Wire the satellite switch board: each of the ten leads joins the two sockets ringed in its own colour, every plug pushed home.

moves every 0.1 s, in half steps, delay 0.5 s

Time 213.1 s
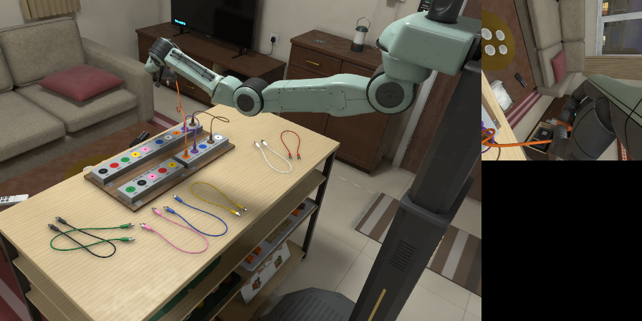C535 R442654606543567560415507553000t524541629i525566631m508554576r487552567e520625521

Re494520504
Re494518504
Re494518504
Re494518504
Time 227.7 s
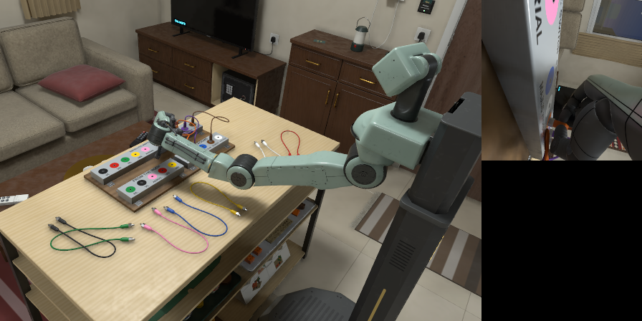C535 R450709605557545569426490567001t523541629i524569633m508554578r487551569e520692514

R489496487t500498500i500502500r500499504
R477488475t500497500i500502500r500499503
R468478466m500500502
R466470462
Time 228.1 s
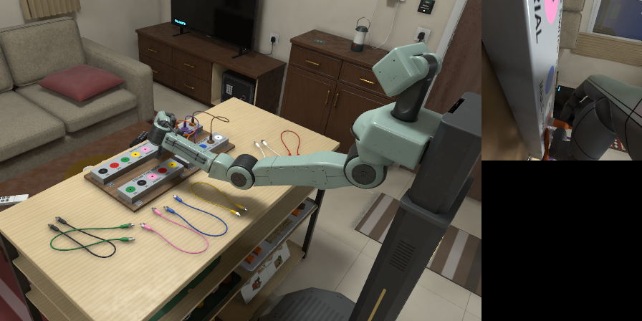C535 R450709605557545569426490567008t523537629i523576631m508553583r487549574e520692514

R466456458
R470444456
R490432467496502504500
R513428481490502505500
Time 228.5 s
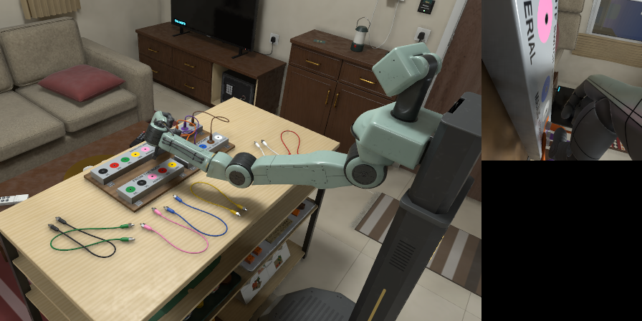C535 R446708602557545569426490567010t522536629i524577631m508553588r487548579e518690513

R531426492488500507500
R536428496488500507500
R536434496490498507500
R534438496489496509500
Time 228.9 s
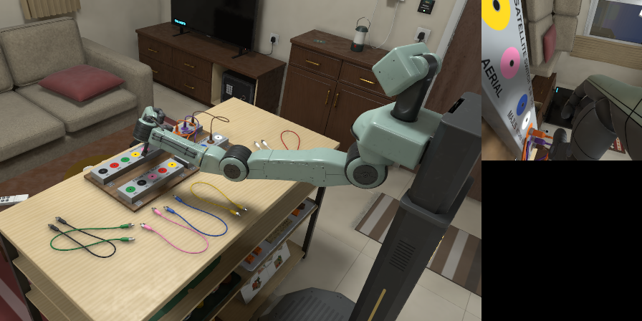C535 R440697593557546569426490567011t522535629i524578631m508552589r487548580e513680509

R534452496489496509500
R536468498492498506500
R530486498494498504500
hold
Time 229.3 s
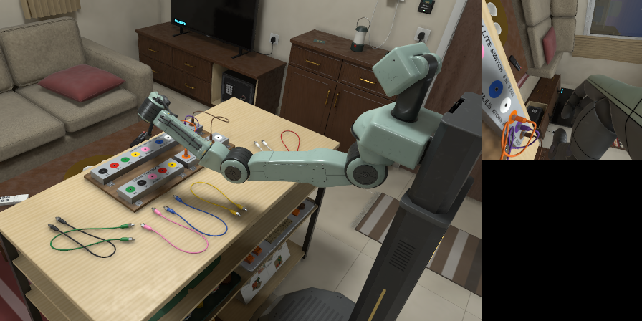C535 R446681590553555564427492568011t522535629i524578631m508552589r487548580e514682509

R502500500
hold
hold
hold
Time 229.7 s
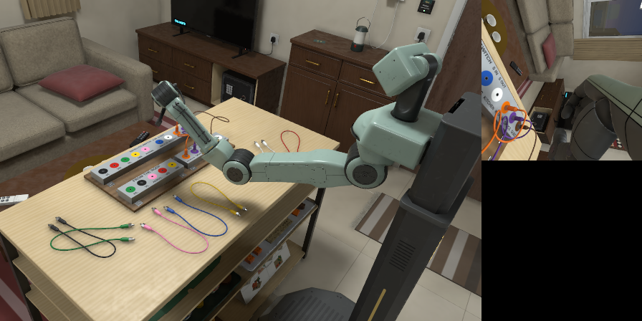C535 R453673589547562562425492565011t522535629i524578631m508552589r487548580e516685512

hold
Re502494500
hold
Re504494498
Re506492498
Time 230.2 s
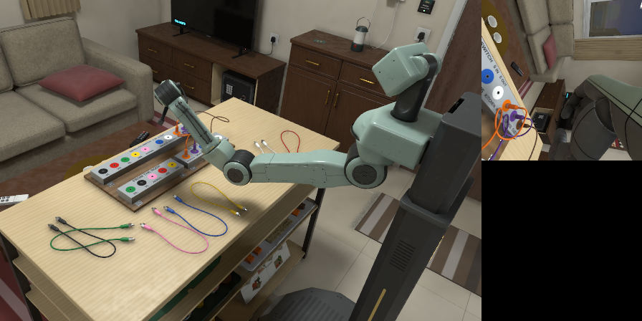C535 R454673589547563562425492565011t522535629i524578631m508552589r487548580e517686512

R500500500e506490498
Re506490498
Re508488498
Re508486496
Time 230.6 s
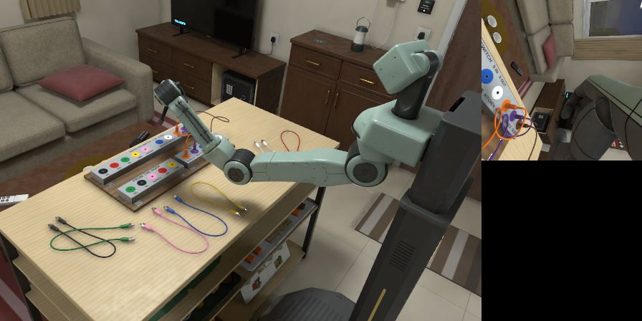C535 R454673589547563562425492565011t522535629i524578631m508552589r487548580e517685512

Re508484496
R500502500e510484497
Re510482497
Re510480497
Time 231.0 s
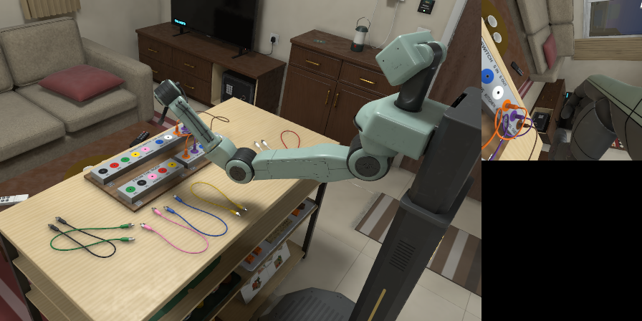C535 R454673589547563562425492565011t522535629i524578631m508552589r487548580e518684512

Re510478497
Re510478497
Re510478497
Re510476497
